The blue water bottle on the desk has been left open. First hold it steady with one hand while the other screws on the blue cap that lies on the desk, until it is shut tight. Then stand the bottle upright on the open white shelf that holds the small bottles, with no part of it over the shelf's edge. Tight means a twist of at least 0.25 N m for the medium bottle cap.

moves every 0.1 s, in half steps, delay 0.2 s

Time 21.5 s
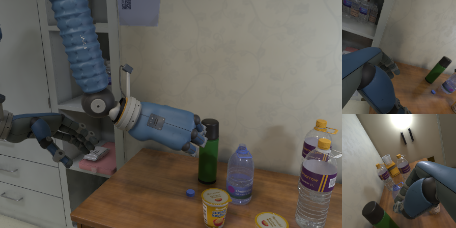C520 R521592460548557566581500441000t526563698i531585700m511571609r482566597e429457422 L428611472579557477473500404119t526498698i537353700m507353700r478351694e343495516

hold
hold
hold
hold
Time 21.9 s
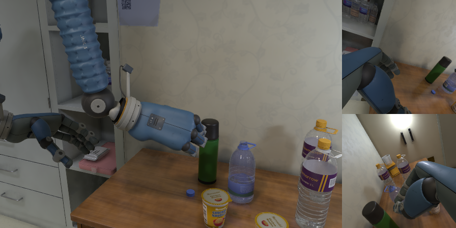C520 R521592460548557566581500441000t526563698i531585700m511571609r482566597e429457422 L428611472579557477473500404119t526498698i537353700m507353700r478351694e343495516

hold
hold
hold
hold
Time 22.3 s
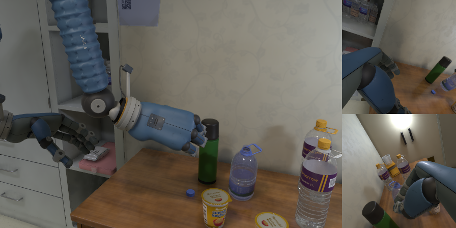C520 R521592460548557566581500441000t526563698i531585700m511571609r482566597e429457422 L428611472579557477473500404119t526498698i537353700m507353700r478351694e343495516

hold
hold
hold
hold
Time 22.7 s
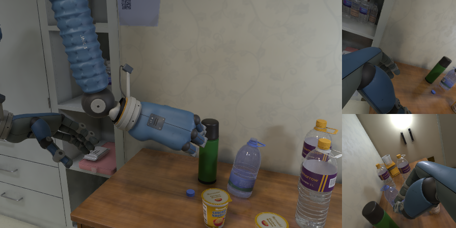C520 R521592460548557566581500441000t526563698i531585700m511571609r482566597e429457422 L428611472579557477473500404119t526498698i537353700m507353700r478351694e343495516

hold
hold
hold
hold
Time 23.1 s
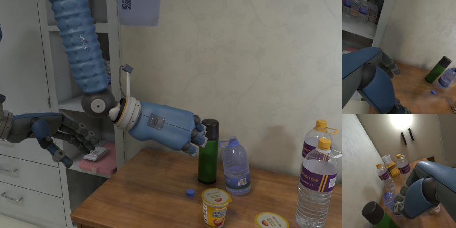C520 R521592460548557566581500441000t526563698i531585700m511571609r482566597e429457422 L428611472579557477473500404119t526498698i537353700m507353700r478351694e343495516

hold
hold
hold
hold
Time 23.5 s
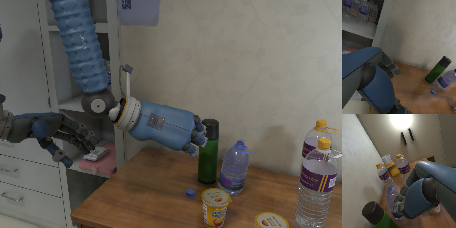C520 R521592460548557566581500441000t526563698i531585700m511571609r482566597e429457422 L428611472579557477473500404119t526498698i537353700m507353700r478351694e343495516

hold
hold
hold
hold
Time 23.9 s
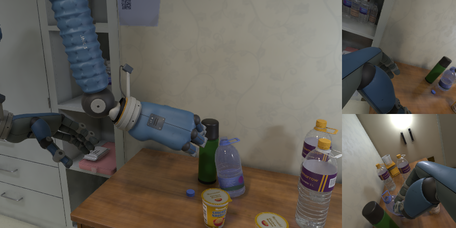C520 R521592460548557566581500441000t526563698i531585700m511571609r482566597e429457422 L428611472579557477473500404119t526498698i537353700m507353700r478351694e343495516

hold
hold
hold
hold
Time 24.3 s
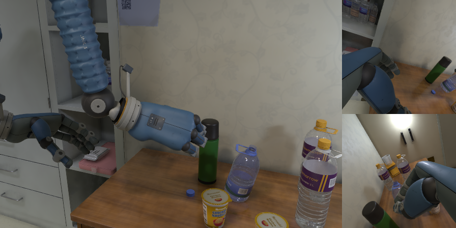C520 R521592460548557566581500441000t526563698i531585700m511571609r482566597e429457422 L428611472579557477473500404119t526498698i537353700m507353700r478351694e343495516

hold
Rt500501499
Ri500498499
hold
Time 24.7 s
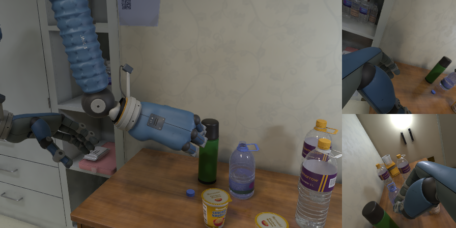C520 R521592460548557566581500441000t526563698i531585700m511571609r482566597e429457422 L428611472579557477473500404119t526498698i537353700m507353700r478351694e343495516

hold
hold
hold
hold
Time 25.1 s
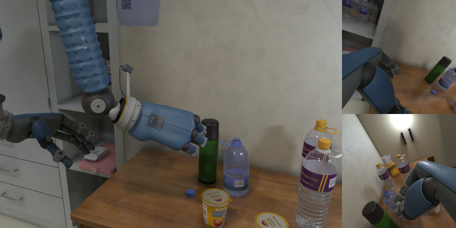C520 R521592460548557566581500441000t526562697i531585700m511571609r482566597e429457422 L428611472579557477473500404119t526498698i537353700m507353700r478351694e343495516

hold
hold
hold
hold
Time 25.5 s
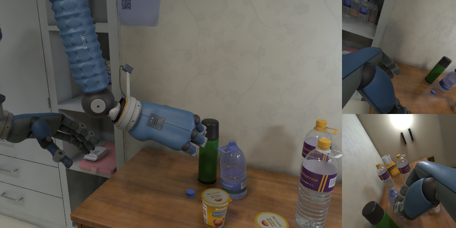C520 R521592460548557566581500441000t526562697i531585700m511571609r482566597e429457422 L428611472579557477473500404119t526498698i537353700m507353700r478351694e343495516

hold
hold
hold
Rt501502500
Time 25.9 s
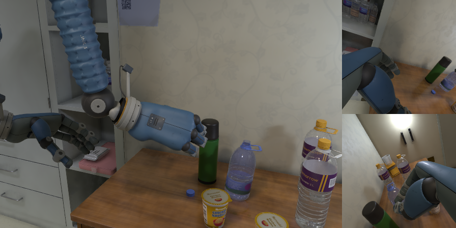C520 R521592460548557566581500441000t526562697i531585700m511571609r482566597e429457422 L428611472579557477473500404119t526498698i537353700m507353700r478351694e343495516

hold
hold
hold
hold
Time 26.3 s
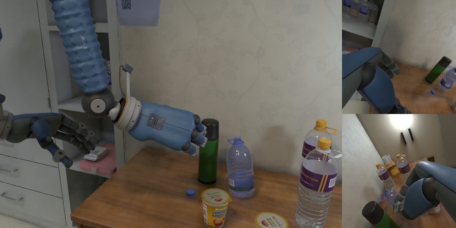C520 R521592460548557566581500441000t526563697i531585700m511571609r482566597e429457422 L428611472579557477473500404119t526498698i537353700m507353700r478351694e343495516

hold
hold
hold
hold
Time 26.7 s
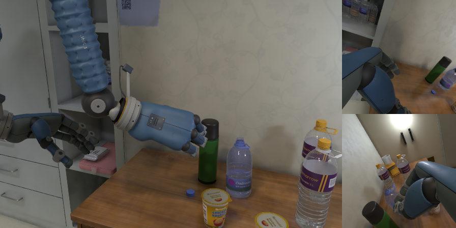C520 R521592460548557566581500441000t526563697i531585700m511571609r482566597e429457422 L428611472579557477473500404119t526498698i537353700m507353700r478351694e343495516

hold
hold
hold
hold
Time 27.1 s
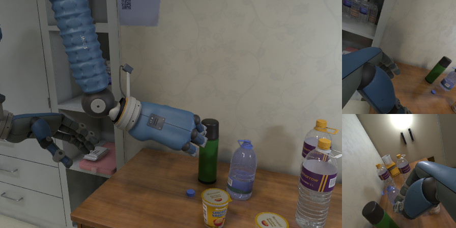C520 R521592460548557566581500441000t526563697i531585700m511571609r482566597e429457422 L428611472579557477473500404119t526498698i537353700m507353700r478351694e343495516

hold
hold
hold
hold
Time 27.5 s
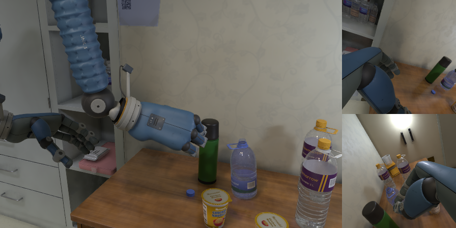C520 R521592460548557566581500441000t526563697i531585700m511571609r482566597e429457422 L428611472579557477473500404119t526498698i537353700m507353700r478351694e343495516

hold
hold
hold
hold
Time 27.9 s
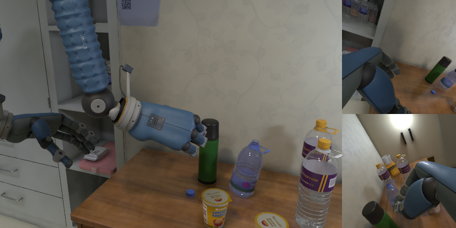C520 R521592460548557566581500441000t526563697i531585700m511571609r482566597e429457422 L428611472579557477473500404119t526498698i537353700m507353700r478351694e343495516

hold
hold
hold
hold
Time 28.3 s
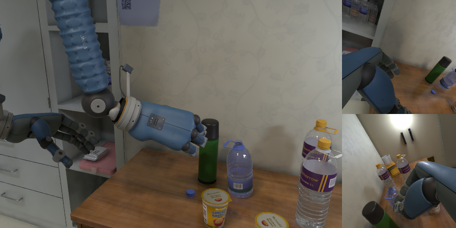C520 R521592460548557566581500441000t526563697i531585700m511571609r482566597e429457422 L428611472579557477473500404119t526498698i537353700m507353700r478351694e343495516

hold
hold
hold
hold
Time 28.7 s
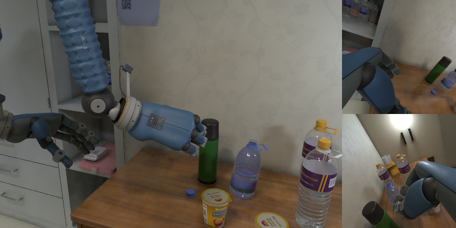C520 R521592460548557566581500441000t526563697i531585700m511571609r482566597e429457422 L428611472579557477473500404119t526498698i537353700m507353700r478351694e343495516

hold
hold
hold
hold
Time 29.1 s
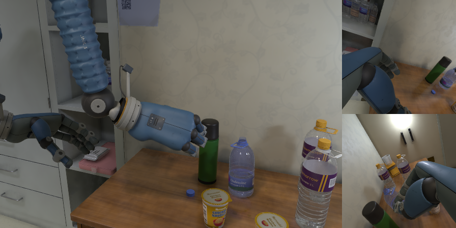C520 R521592460548557566581500441000t526563697i531585700m511571609r482566597e429457422 L428611472579557477473500404119t526498698i537353700m507353700r478351694e343495516

hold
hold
hold
hold
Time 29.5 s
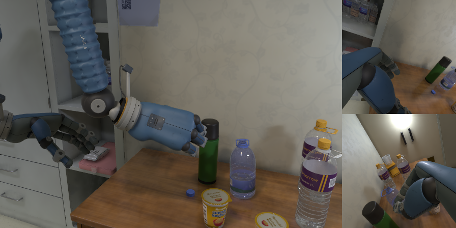C520 R521592460548557566581500441000t526563697i531585700m511571609r482566597e429457422 L428611472579557477473500404119t526498698i537353700m507353700r478351694e343495516

hold
hold
hold
hold
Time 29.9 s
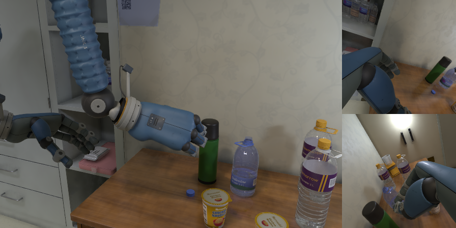C520 R521592460548557566581500441000t526563697i531585700m511571609r482566597e429457422 L428611472579557477473500404119t526498698i537353700m507353700r478351694e343495516

hold
hold
hold
hold
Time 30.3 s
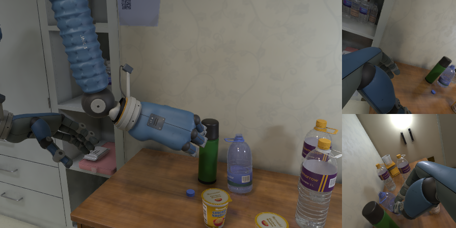C520 R521592460548557566581500441000t526563697i531585700m511571609r482566597e429457422 L428611472579557477473500404119t526498698i537353700m507353700r478351694e343495516

hold
hold
hold
hold
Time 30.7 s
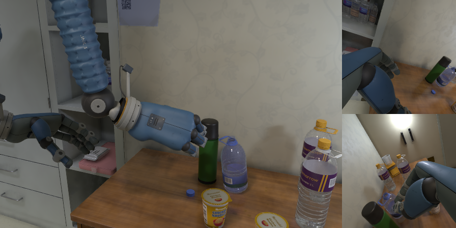C520 R521592460548557566581500441000t526563697i531585700m511571609r482566597e429457422 L428611472579557477473500404119t526498698i537353700m507353700r478351694e343495516

hold
hold
hold
hold
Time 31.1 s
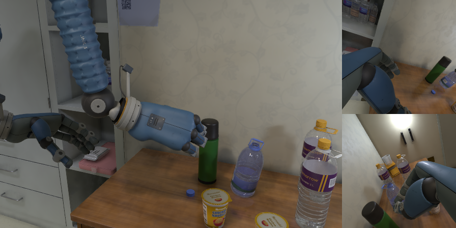C520 R521592460548557566581500441000t526563697i531585700m511571609r482566597e429457422 L428611472579557477473500404119t526498698i537353700m507353700r478351694e343495516

hold
hold
hold
hold
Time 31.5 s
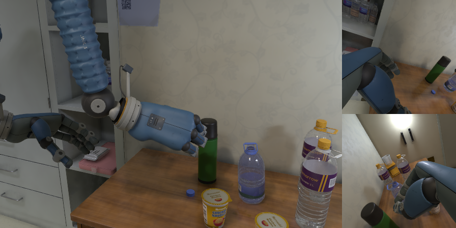C520 R521592460548557566581500441000t526563697i531585700m511571609r482566597e429457422 L428611472579557477473500404119t526498698i537353700m507353700r478351694e343495516

hold
hold
hold
hold
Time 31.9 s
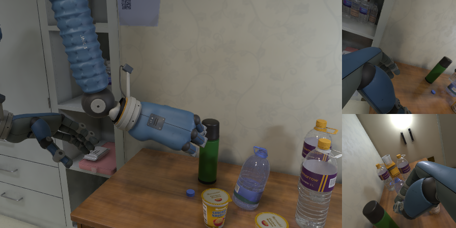C520 R521592460548557566581500441000t526563697i531585700m511571609r482566597e429457422 L428611472579557477473500404119t526498698i537353700m507353700r478351694e343495516

hold
hold
hold
hold
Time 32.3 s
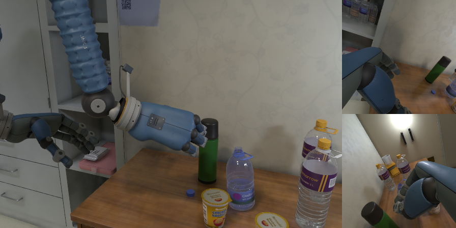C520 R521592460548557566581500441000t526563697i531585700m511571609r482566597e429457422 L428611472579557477473500404119t526498698i537353700m507353700r478351694e343495516

hold
hold
hold
hold
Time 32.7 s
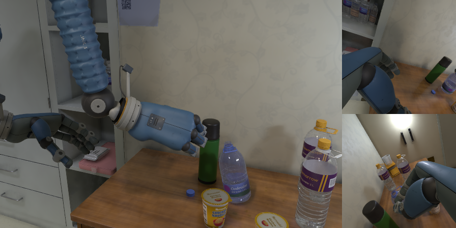C520 R521592460548557566581500441000t526563697i531585700m511571609r482566597e429457422 L428611472579557477473500404119t526498698i537353700m507353700r478351694e343495516

hold
hold
hold
hold
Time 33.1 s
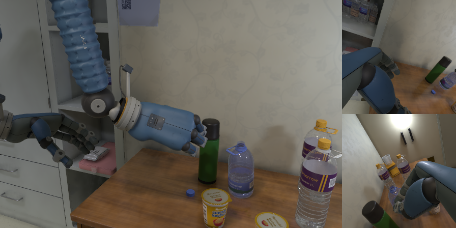C520 R521592460548557566581500441000t526563697i531585700m511571609r482566597e429457422 L428611472579557477473500404119t526498698i537353700m507353700r478351694e343495516

hold
hold
hold
hold
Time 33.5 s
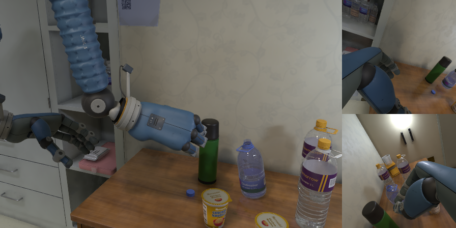C520 R521592460548557566581500441000t526563697i531585700m511571609r482566597e429457422 L428611472579557477473500404119t526498698i537353700m507353700r478351694e343495516

hold
R511498480500492500500t500495501i500504501m500500501r500500501
R528500458500484500500t499469505i497533506m500499504r500500504
R552504426500472500500t498439503i496559503m500499508r500499507
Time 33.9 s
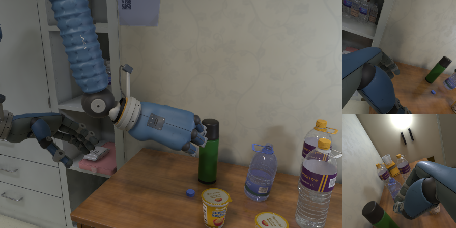C520 R521592460548557566581500441000t526563697i531585700m511571609r482566597e430457421 L428611472579557477473500404119t526498698i537353700m507353700r478351694e343495516

R570510408500464500500t501428498i497575495m500500509r500499508
R586520401500456500500i499552492m500499505e655526379
R598528409503452501500t502473494m500501503e659542366
R606540432503452501500
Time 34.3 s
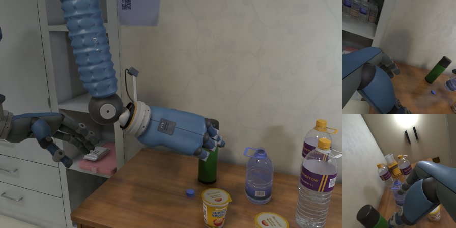C520 R526593453541558571587499450070t525508702i527638704m511569617r482565604e441457414 L428611472579557477473500404119t526498698i537353700m507353700r478351694e343495516

R611550454500454500500
R611556475500456500500t500499500
R610558489499458498500i500499500
R602552494499464498500
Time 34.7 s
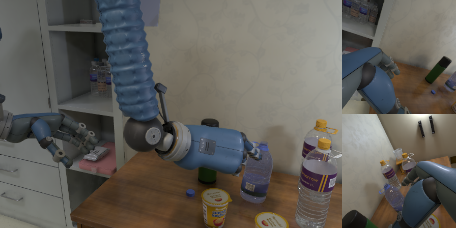C520 R541599443521557579596501474111t527482696i527667697m511570620r482565606e463463394 L428611472579558478473500404119t526498698i537353700m507353700r478351694e342495516

R585544495497472497500t500501500
R559526495497482497500i500501500
hold
R512500497
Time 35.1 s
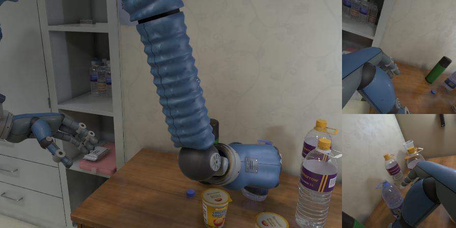C520 R556608443503556583600501495111t527482696i527666697m511570620r482565606e478476379 L428611472579558478473500404119t526498698i537353700m507353700r478351694e342495516

hold
hold
hold
R497496499500502500500
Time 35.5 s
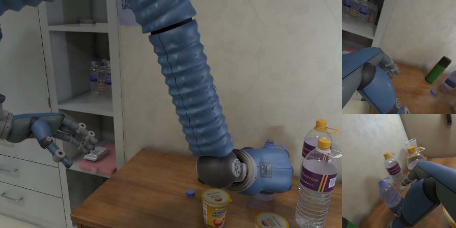C520 R560609442500557582600500500111t527482696i527667697m511570620r482565606e480479376 L428611472579557477473500404119t526498698i537353700m507353700r478351694e342495516

R497496499
hold
Ri501500500m500500503
Ri504500500m498504527r500498515
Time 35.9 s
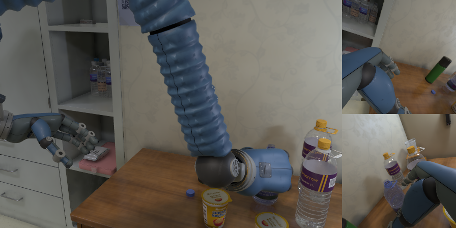C520 R560610442501557582600500499111t527482696i527667697m511570620r482565606e480479377 L428611472579557477473500404119t526498698i537353700m507353700r478351694e342495516

Ri508500500m496535563r498508550
Ri509503500m497569571r496559583
Rm498583551r494598570
Rm500559518r496592535
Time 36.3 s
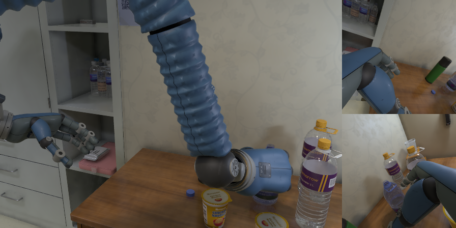C520 R560610442501557582600500498110t527482696i531662700m509575650r482562625e480479377 L428611472579557478473500404119t526498698i537353700m507353700r478351694e342495516

Rm500534502r502545504
Rm500516499r502518497
Rr502508499
hold
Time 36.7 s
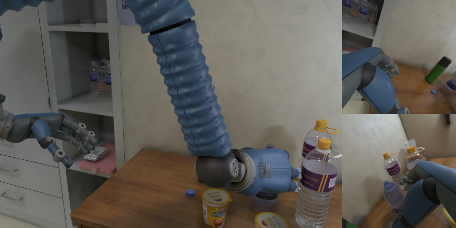C520 R560610442501557582600500499154t527483696i537667698m507659700r476661695e480479377 L428611472579557478473500404119t526498698i537353700m507353700r478351694e342495516

hold
hold
hold
hold
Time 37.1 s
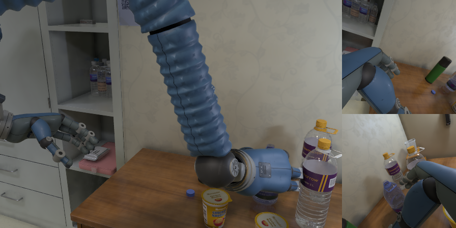C520 R560610442501557582600500498154t527482696i537667698m507668700r478669694e480479377 L428611472579557478473500404119t526498698i537353700m507353700r478351694e342495516

hold
hold
hold
hold
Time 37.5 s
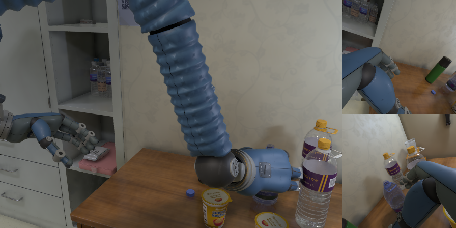C520 R560610442501557582600500499154t527482696i537667698m507668700r478669694e480479377 L428611472579557478473500404119t526498698i537353700m507353700r478351694e342495516

hold
hold
hold
hold
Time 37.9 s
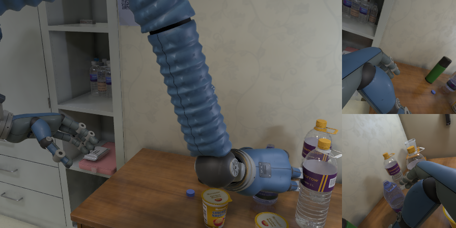C520 R560610442501557582600500499154t527482696i537667698m507668700r478669694e480479377 L428611472579557478473500404119t526498698i537353700m507353700r478351694e342495516

hold
hold
hold
hold
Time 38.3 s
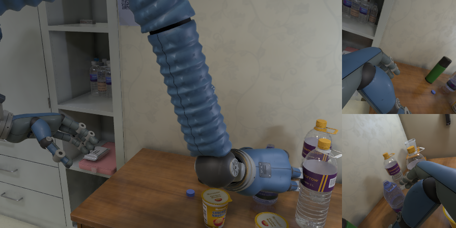C520 R560610442501557582600500499154t527482696i537667698m507668700r478669694e480479377 L428611472579557478473500404119t526498698i537353700m507353700r478351694e342495516

hold
hold
hold
hold
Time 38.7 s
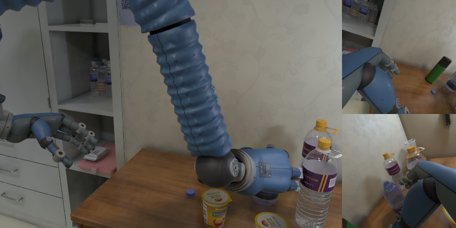C520 R560610442501557582600500499154t527482696i537667698m507668700r478669694e480479377 L428611472579557478473500404119t526498698i537353700m507353700r478351694e342495516

hold
hold
hold
hold
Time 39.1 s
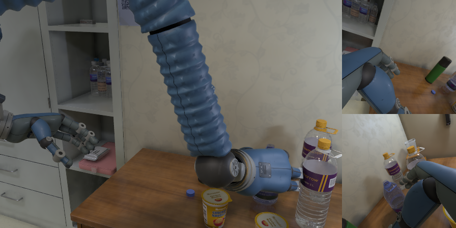C520 R560610442501557582600500499154t527482696i537667698m507668700r478669694e480479377 L428611472579557478473500404119t526498698i537353700m507353700r478351694e342495516

hold
hold
hold
hold
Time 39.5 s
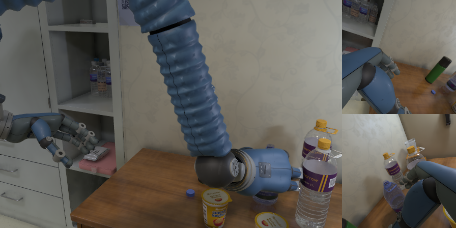C520 R560610442501557582600500499154t527482696i537667698m507668700r478669694e480479377 L428611472579557478473500404119t526498698i537353700m507353700r478351694e342495516

hold
hold
hold
hold
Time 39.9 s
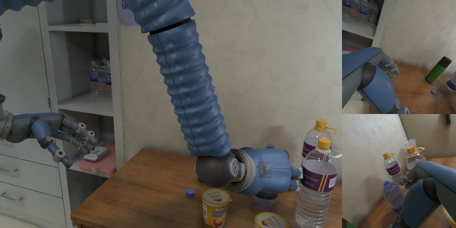C520 R560610442501557582600500499154t527482696i537667698m507668700r478669694e480479377 L428611472579557478473500404119t526498698i537353700m507353700r478351694e342495516

hold
hold
hold
hold
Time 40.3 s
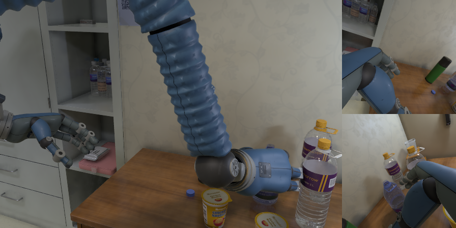C520 R560610442501557582600500499154t527482696i537667698m507668700r478669694e480479377 L428611472579557478473500404119t526498698i537353700m507353700r478351694e342495516

hold
hold
hold
hold
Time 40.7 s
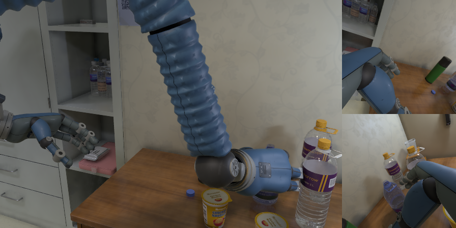C520 R560610442501557582600500499154t527482696i537667698m507668700r478669694e480479377 L428611472579557478473500404119t526498698i537353700m507353700r478351694e342495516

hold
hold
hold
hold
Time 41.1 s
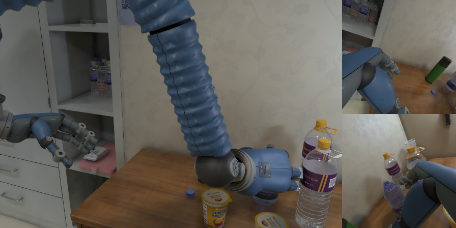C520 R560610442501557582600500499154t527482696i537667698m507668700r478669694e480479377 L428611472579557478473500404119t526498698i537353700m507353700r478351694e342495516

hold
hold
hold
hold
